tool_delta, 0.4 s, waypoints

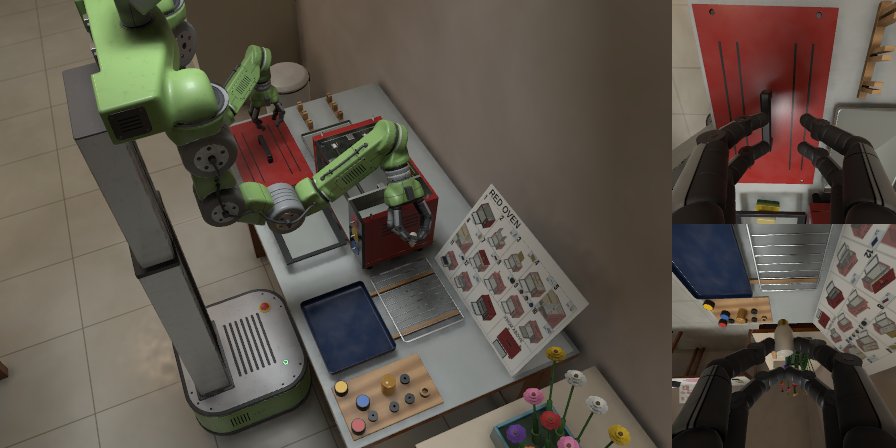R 144 1146 901, 24 78 -58, 93 -1 38, 17, tips 18 -15 147, 18 17 147, -18 7 143, -18 -5 143. L -293 1321 1561, 0 100 0, 93 0 37, 34, tips 19 25 147, 18 -25 147, -18 -25 146, -18 25 147. Base. Camera 1442, -3 77 64, 100 5 0

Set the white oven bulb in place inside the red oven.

R609533402500500500486t500511496i500484494m500496498r500504498 L501500500500500500501i500500500m500501500 B500500500
